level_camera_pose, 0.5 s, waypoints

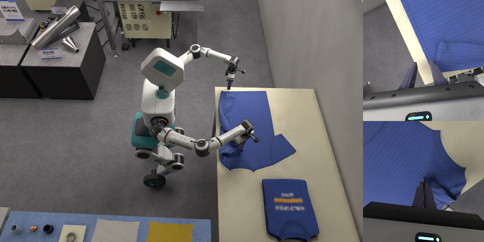R 362 1590 868, 0 100 0, -82 0 -58, 4. L 344 1594 1419, 0 100 1, -27 1 -96, 40. Base. Camera 2446, -2 83 56, 100 2 0
R590897467500600500418500442004 L586899605500600501473501404040 B500500500

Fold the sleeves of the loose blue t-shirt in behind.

R590897467500600500418500442000 L590899586501600500455500411040
